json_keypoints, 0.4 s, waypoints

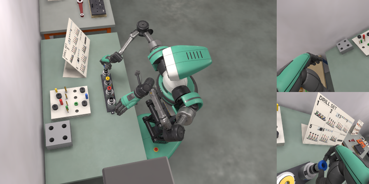R 378 -413 165, -1 -1 -100, 51 -86 0, 14, tips 17 27 107, 17 66 108, 6 45 62, -10 42 56, -22 42 51. L 438 153 539, 0 0 -100, -100 0 0, 96, tips 15 12 123, 21 -106 124, 4 -106 125, -13 -107 122, -28 -104 102. Base. Camera 734 785 1834, -26 -46 -85, -92 38 8
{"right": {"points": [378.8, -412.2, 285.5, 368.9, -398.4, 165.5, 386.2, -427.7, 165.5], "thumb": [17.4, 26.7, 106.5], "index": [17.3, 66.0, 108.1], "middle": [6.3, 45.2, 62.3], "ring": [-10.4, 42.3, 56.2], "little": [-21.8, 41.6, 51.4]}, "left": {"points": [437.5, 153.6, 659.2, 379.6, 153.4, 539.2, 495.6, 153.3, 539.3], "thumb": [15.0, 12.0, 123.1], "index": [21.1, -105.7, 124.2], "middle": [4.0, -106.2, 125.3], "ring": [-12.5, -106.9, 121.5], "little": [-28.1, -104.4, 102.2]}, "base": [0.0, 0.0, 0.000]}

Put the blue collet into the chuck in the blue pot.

{"right": {"points": [377.3, -414.9, 267.7, 371.6, -407.2, 147.7, 381.7, -424.4, 147.8], "thumb": [17.3, 32.2, 103.7], "index": [18.5, 58.6, 105.1], "middle": [6.3, 44.9, 62.6], "ring": [-10.6, 42.6, 55.8], "little": [-21.3, 41.1, 51.8]}, "left": {"points": [437.4, 153.7, 659.2, 379.5, 153.5, 539.2, 495.5, 153.4, 539.3]}}
